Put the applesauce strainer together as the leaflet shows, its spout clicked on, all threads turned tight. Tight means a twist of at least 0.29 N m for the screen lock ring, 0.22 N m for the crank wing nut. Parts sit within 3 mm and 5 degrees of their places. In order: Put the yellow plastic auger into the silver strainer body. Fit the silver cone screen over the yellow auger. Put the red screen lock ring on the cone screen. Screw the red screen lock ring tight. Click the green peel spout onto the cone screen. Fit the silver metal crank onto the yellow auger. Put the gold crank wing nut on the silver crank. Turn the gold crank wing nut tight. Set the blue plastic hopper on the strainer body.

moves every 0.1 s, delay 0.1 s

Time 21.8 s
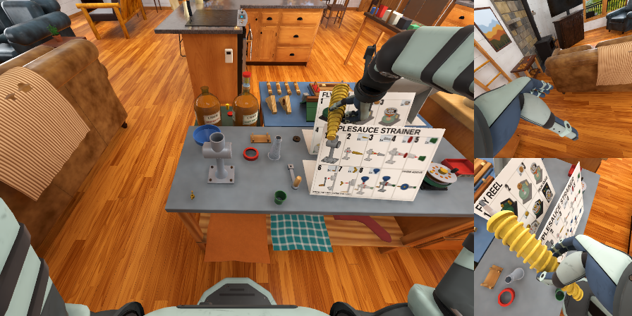C550 R576580368454575548583556492038t512514604i519565605m505563605r492536547e574511278 L388521322472587541583500556080t513510603i518411604m503411605r489410602e461501261 E500550

R469520513509462488500
R469521511510463487500
R469522508512463486500
R468522506513464485500
R469522505514465484500
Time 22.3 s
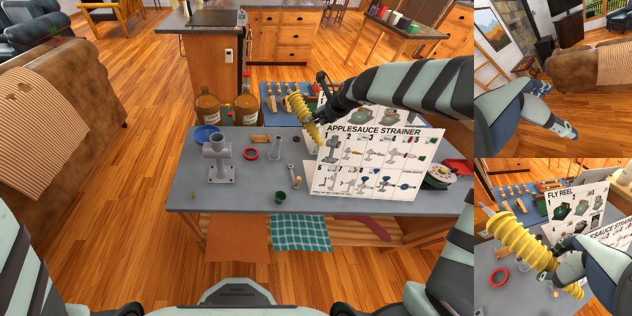C550 R559593374447581525575531558038t511513604i519565605m505563605r492536547e572514282 L388521322472587541583500556080t513510603i518411604m503411605r489410602e461501261 E500550

R469523504516466483500
R470523503518468481500
R471522501519470480500
R473522499520472479500
R476521498521475478500
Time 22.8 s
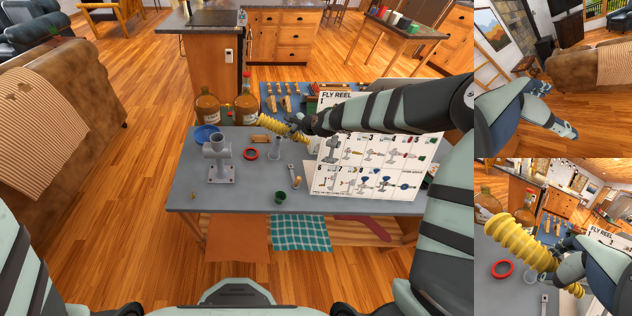C550 R544606377464590524530487594038t510513604i519565605m505563605r492536547e567518289 L388521322472587541583500556080t513510603i518411604m503411605r489410602e461501261 E500550

R478518497522479477500
R481515496523482477500
R485510494523485478500
R489505493521488481500
R493499494516492488500t507537487i499482495
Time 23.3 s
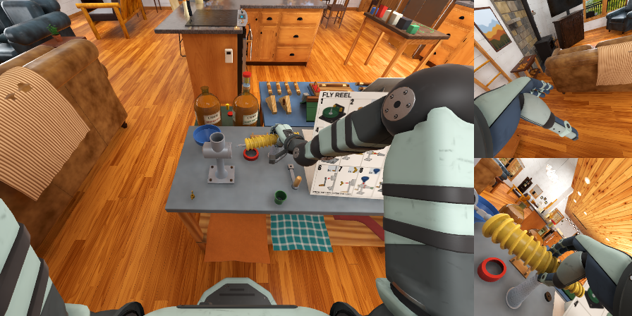C550 R535615376489585552483447583038t509513604i520564605m505563605r492536547e557525297 L388522322472587541583500556080t513510603i518411604m503411605r489410602e461501261 E500550

R497496495510495494500
R499495497505498497500
hold
R500498499500500501500
hold
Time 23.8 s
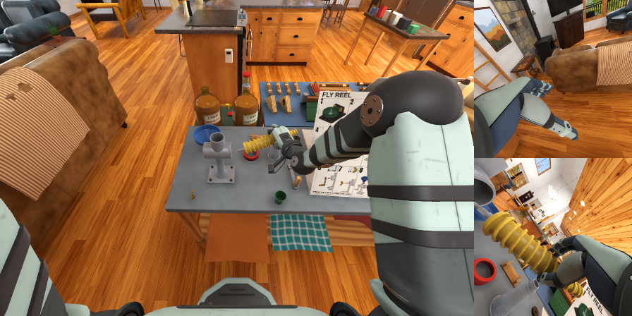C550 R534614375493578562472439574038t510513604i520564605m505563605r492536547e552528299 L388521322472587541583500556080t513510603i518411604m503411605r489410602e461501261 E500550

hold
hold
Rt507537487m500481494
hold
R501498499
hold
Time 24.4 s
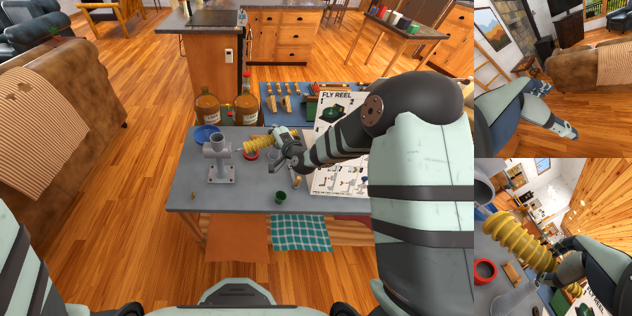C550 R534614375493578562472439574038t512512605i521564605m506563605r492536547e552528299 L388521322472587541583500556080t513510603i518411604m503411605r489410602e461501261 E500550

hold
hold
R499499498500501501500
R498500497500502502500
R495502495500502503500t507538487i497482496m498482494
R492503494500502503500
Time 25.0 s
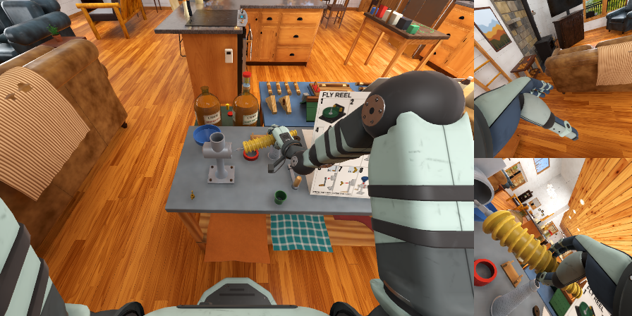C550 R534614375493578562474439574038t512512605i521564605m507563605r492536547e552528299 L388521322472587541583500556080t513510603i518411604m503411605r489410602e461501261 E500550

R488503494
R485502494501501501500
R484502495500501501500
R486501496t502538486
R490500497
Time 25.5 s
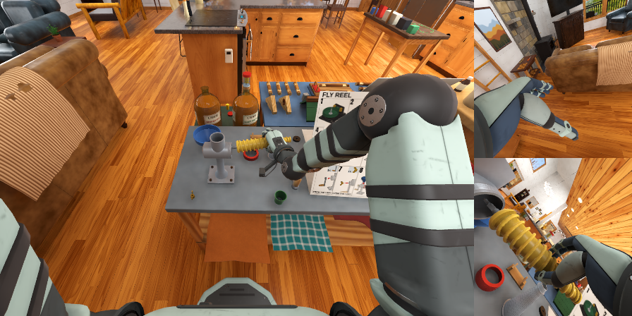C550 R527616373492578562478438575038t516512605i519564605m505562605r492536547e552529300 L388521322472587541583500556080t513510603i518411604m503411605r489410602e461501261 E500550

R494499498
R497499498
hold
hold
R500498499t502538486i499482495
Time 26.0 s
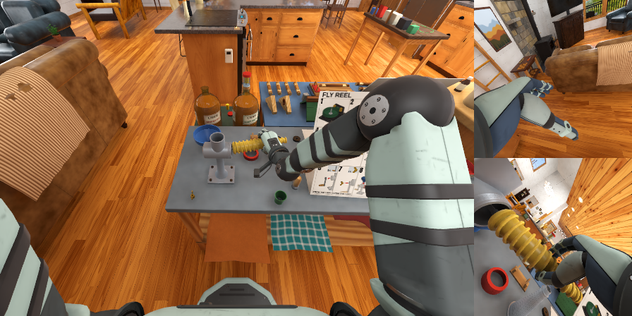C550 R524617372492578562478438575038t515512605i519564606m505562605r492536547e552530301 L388521322472587541583500556080t513510603i518411604m503411605r489410602e461501261 E500550

hold
R503498499500498499500
R505497499500496498500
R506497500500495497500
R505497500501495497500
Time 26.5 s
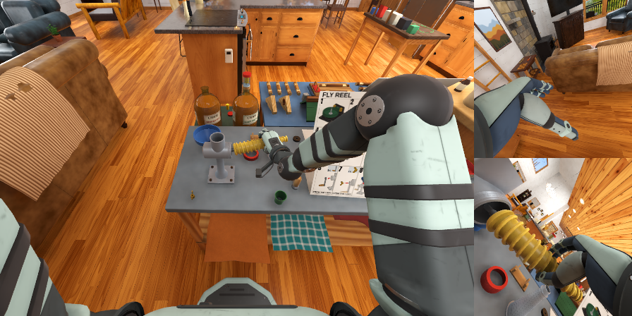C550 R525616372492578562475439575038t513512605i519564605m505562605r492536547e551529300 L388521322472587541583500556080t513510603i518411604m503411605r489410602e461501261 E500550

R500497499501497498500
R495498498
R493501497500502502500t502538487
R493503495500504505500
R494506491500507507500
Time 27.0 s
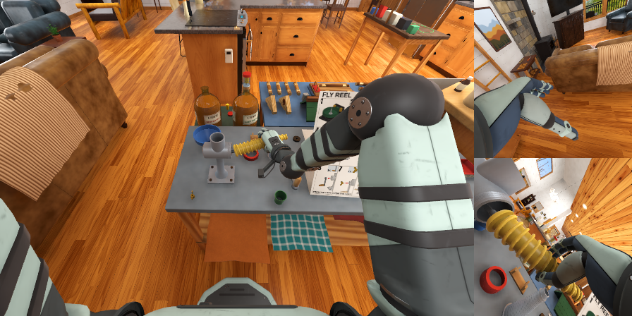C550 R524616373491578562471439573038t513512605i519564605m505562605r492536547e548529300 L388522322472587541583500556080t513510603i518411604m503411605r489410602e461501261 E500550

R493509489500509509500
R489509488500510510500
R485508489500509509500
R476505492499505507500
R466504495
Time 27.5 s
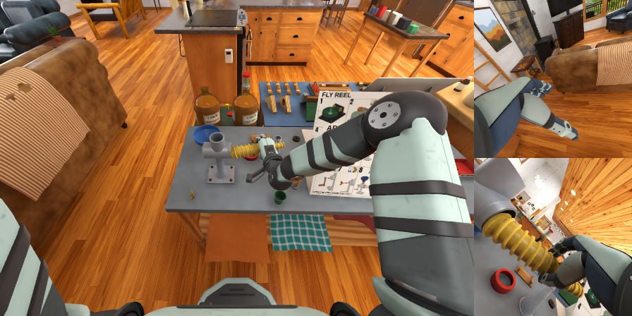C550 R520620369490576564492435576038t507513604i519564605m504564605r492536547e560538305 L388521322472587541583500556080t513510603i518411604m503411605r489410602e460501262 E500550

R460503495
R458504494t515535489m501479493
R459506494498497501500
R462507494t521533491m501476492
R466508492
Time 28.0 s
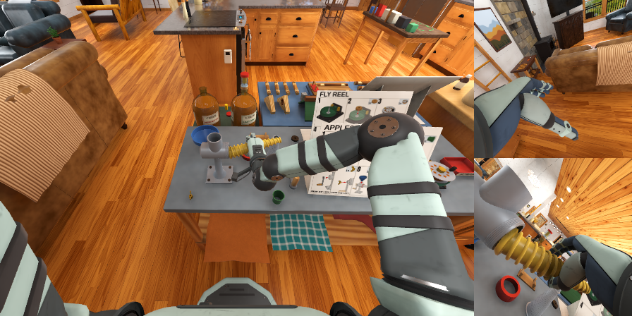C550 R509619370491575566496434575038t491517600i518566605m503569607r492536547e561550309 L387521322471587541583501556080t513510603i518411604m503411605r489410602e458501262 E500550

R473506493
hold
hold
hold
hold
